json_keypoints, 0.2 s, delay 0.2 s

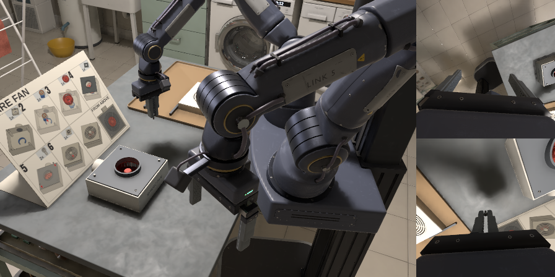R 488 -162 119, -1 0 -100, 68 73 -1, 8. L 251 423 322, 0 0 -100, 70 -71 0, 110. Base. Camera 249 834 805, 4 -79 -61, -100 -8 4
{"right": {"points": [488.9, -161.3, 238.6, 478.6, -171.9, 118.7, 497.4, -151.6, 118.5]}, "left": {"points": [250.0, 423.1, 441.5, 296.1, 376.9, 321.7, 205.0, 469.7, 321.4]}, "base": [0.0, 0.0, 0.000]}

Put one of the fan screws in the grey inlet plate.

{"right": {"points": [540.3, -72.3, 236.7, 537.8, -81.9, 116.7, 542.8, -62.5, 116.7]}, "left": {"points": [249.9, 423.1, 441.5, 295.9, 376.9, 321.6, 204.9, 469.7, 321.3]}, "base": [0.2, 0.1, 0.000]}
